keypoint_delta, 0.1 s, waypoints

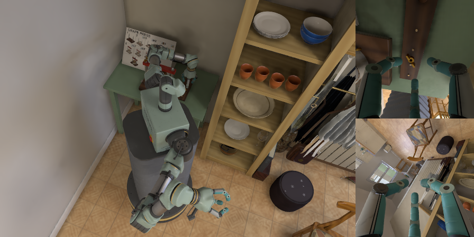R 250 1091 314, 83 56 1, -9 11 99, 30, tips 0 -23 147, 20 11 147, -20 11 147. L 175 1623 1391, -6 100 -2, 94 6 35, 60, tips 0 38 147, 33 -19 147, -33 -19 146. Base. Camera 1713, 5 84 55, 100 -6 0

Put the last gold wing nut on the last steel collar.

R500500500500500495499501504t500500500i500501500m500501500 L500512500504501502495501499t500501500i501500500m499500500 B500500500
